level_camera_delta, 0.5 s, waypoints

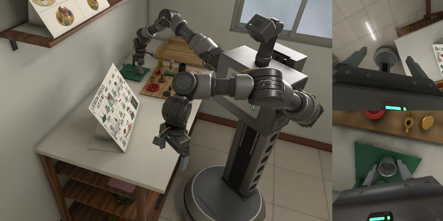R -132 961 1663, 0 100 0, 13 0 -99, 52. L 60 712 642, 0 100 0, -59 0 81, 110. Base. Camera 1001, 3 62 78, 100 -5 0

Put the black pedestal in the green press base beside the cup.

R513433503500500500501 L501500500 B500500501
